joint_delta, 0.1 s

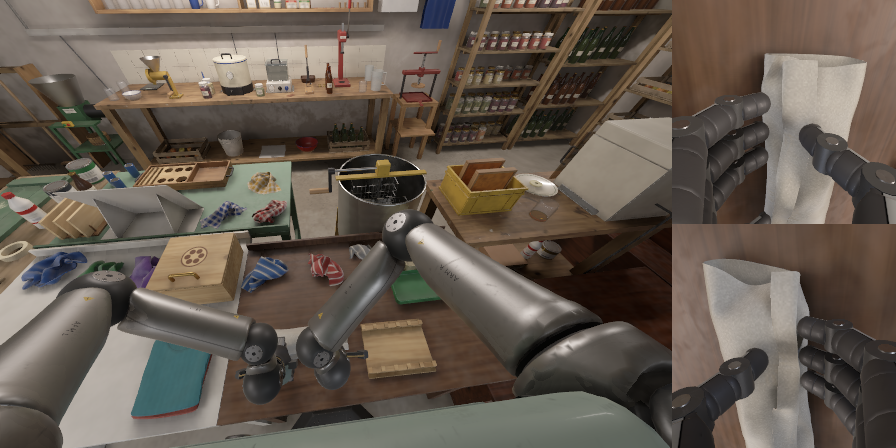R joints 74 -6 -132 109 -69 -49 30, 331 -12 53, 39 0 -92, -92 -2 -39, 22, tips 0 -21 145, 23 19 147, 0 19 147, -23 19 146. L joints 63 29 -121 122 -61 -66 -2, 322 128 56, 39 0 -92, 92 0 39, 22, tips 0 21 145, 23 -19 147, 0 -19 147, -23 -18 147. Torso joints 890. Base. Camera 134 -7 817, 68 -8 -73, -11 -99 0

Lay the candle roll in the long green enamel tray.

R514517514505516535473500t500500500i500500500m500500500r500500500 L517513507505508544478501t500500500i500500500m500500500r500500500 B500500500
